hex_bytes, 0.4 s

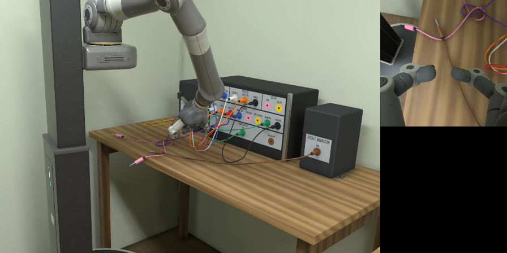R -25 478 1615, -39 78 49, 70 -9 71, 22, tips 0 -24 158, 30 123 159, 0 21 160, -30 125 157. Camera 599, 1 27 96, 100 -3 0

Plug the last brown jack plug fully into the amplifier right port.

91E883B689906D6545DB7800800800800800800800800800800800800
